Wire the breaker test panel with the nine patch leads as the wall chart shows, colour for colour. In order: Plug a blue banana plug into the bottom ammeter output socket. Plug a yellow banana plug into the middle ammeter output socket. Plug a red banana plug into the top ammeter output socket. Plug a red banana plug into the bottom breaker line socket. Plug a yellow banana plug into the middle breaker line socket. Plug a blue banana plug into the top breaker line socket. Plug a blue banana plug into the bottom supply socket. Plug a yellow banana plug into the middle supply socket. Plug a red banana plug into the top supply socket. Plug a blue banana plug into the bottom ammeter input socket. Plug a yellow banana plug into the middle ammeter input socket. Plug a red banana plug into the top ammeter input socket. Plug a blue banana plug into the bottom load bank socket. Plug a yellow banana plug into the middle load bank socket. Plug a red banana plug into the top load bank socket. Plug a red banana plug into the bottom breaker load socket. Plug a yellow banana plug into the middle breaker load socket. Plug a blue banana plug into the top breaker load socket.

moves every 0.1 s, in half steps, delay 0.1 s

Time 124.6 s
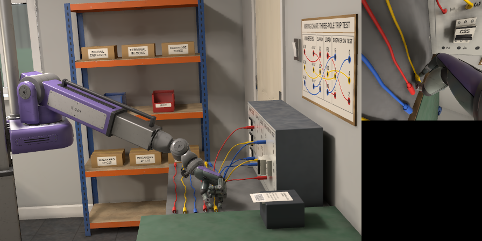C511 R524644638499574433600504502000t515536621i516560622m506535585r491531577l482532569e475594677

Rt501500500i500503501m500501501
R500500500t501507498i501496499m500499497r500499496l501500498
Rt501509498i501494499m500498496l502499496
Rt500504499i500497499m500498496r500499496
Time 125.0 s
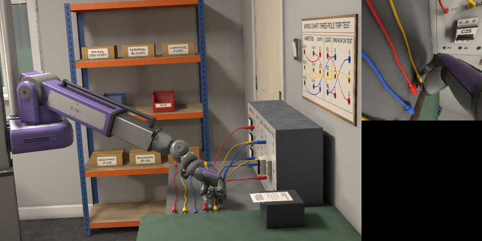C511 R524644638499574433600504502000t515537621i516562622m506535584r492531576l482532568e475594677

Rt500503499i500496499m500498496r500499496l501499496
Rt500502500i500497500m500499496r500499496
hold
Rm500500498r500500497
